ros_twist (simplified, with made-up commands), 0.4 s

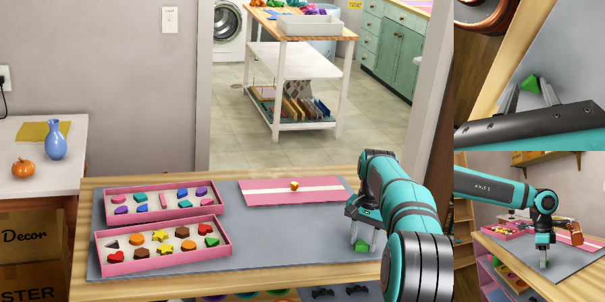R 597 -100 32, 0 0 -100, 60 80 0, 43. Base. Camera -559 338 852, 90 -5 -44, -4 -100 4

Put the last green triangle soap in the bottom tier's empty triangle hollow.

twist: {linear: {x: -0.001, y: 0.000, z: 0.002}, angular: {x: 0.00, y: 0.01, z: 0.00}}
gripper: {position: 0.026}
cmd_vel: {linear: {x: 0.000, y: 0.000}, angular: {z: 0.000}}
